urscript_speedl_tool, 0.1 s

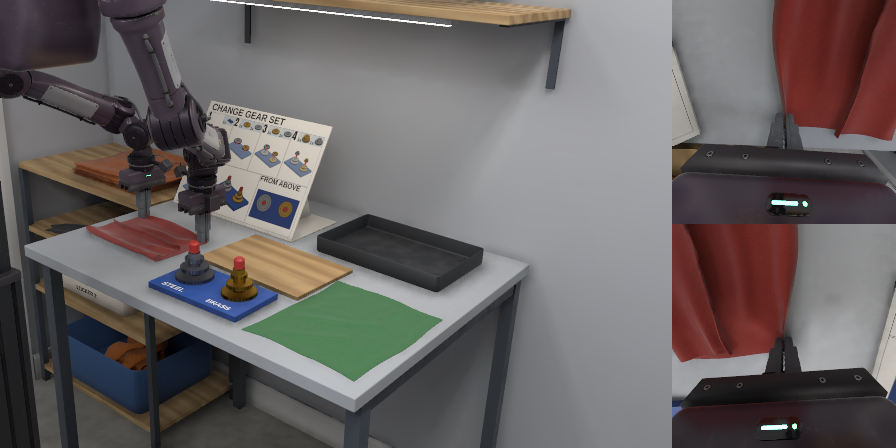R -289 661 1609, 0 100 0, 62 0 78, 2. L -467 661 1754, -1 100 0, -62 0 -78, 2. Base. Camera 674, 2 36 93, 100 -5 0

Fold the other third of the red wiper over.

speedl(in_tool([-0.002, -0.005, -0.034, 0.00, 0.00, 0.00]), a=5) # right
rq_move(255) # right
speedl(in_tool([-0.001, 0.010, -0.032, 0.00, 0.00, 0.00]), a=5) # left
rq_move(254) # left
set_base([0.000, 0.000, 0.00])
